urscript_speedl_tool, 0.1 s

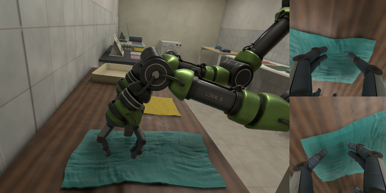R -34 331 594, 0 100 0, 99 0 -12, 52, tips 0 -35 145, 12 34 146, -12 34 147. L -32 330 399, -1 100 0, -99 -1 -16, 52, tips 0 35 145, 12 -34 147, -12 -34 147. Base. Camera 1249, 4 37 93, 99 -10 0

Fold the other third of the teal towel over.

speedl(in_tool([0.000, -0.006, 0.005, 0.00, 0.00, 0.00]), a=5) # right
rq_move(150) # right
set_thumb([0.000, 0.000, 0.000]) # right
set_index([0.000, 0.000, 0.000]) # right
set_middle([0.000, 0.000, 0.000]) # right
speedl(in_tool([-0.001, 0.006, 0.005, 0.00, 0.00, 0.00]), a=5) # left
rq_move(149) # left
set_thumb([0.000, 0.000, 0.000]) # left
set_index([0.000, 0.000, 0.000]) # left
set_middle([0.000, 0.000, 0.000]) # left
set_base([-0.007, 0.008, 0.01])
